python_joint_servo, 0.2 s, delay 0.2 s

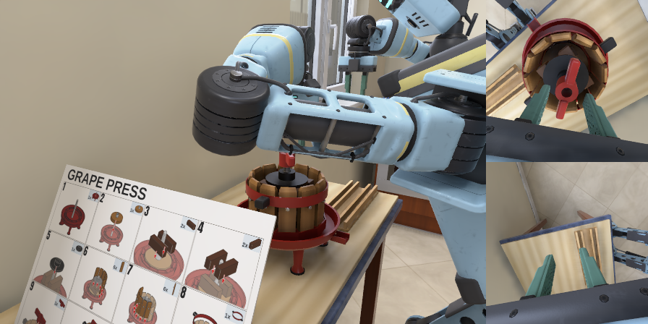R joints 143 63 -87 113 -67 108 -38, 413 -313 1113, -1 1 -100, -100 -5 1, 38. L joints 127 49 -74 128 109 -105 -145, 371 199 1061, 3 1 -100, 73 68 3, 52. Torso joints 402. Base. Camera -4 852 1264, 58 -76 -31, -80 -60 -1
right.servo_j([2.496, 1.093, -1.526, 1.978, -1.175, 1.886, -0.665])
right.gripper.move(0.038)
left.servo_j([2.213, 0.860, -1.285, 2.238, 1.894, -1.829, -2.529])
left.gripper.move(0.052)
torso.move(0.402)
base.move(0.000, 0.000, 0.000)

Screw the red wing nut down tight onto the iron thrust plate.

right.servo_j([2.497, 1.093, -1.526, 1.978, -1.174, 1.886, -0.665])
left.servo_j([2.234, 0.860, -1.296, 2.232, 1.908, -1.825, -2.532])
